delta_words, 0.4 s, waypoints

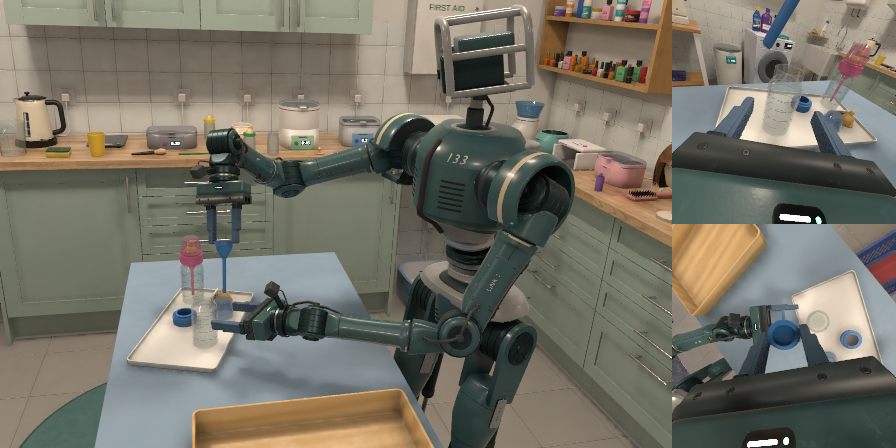R -221 506 1228, 6 90 -44, -96 17 23, 43. L -213 684 1209, -92 15 35, 36 -1 93, 80. Base. Camera 774, 1 35 94, 100 -4 0

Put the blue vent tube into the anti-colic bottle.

R left 46 down 7 away 2 tipaway 24 cw 13 close 4 L left 3 down 5 tipnear 1 ccw 1 tipright 1
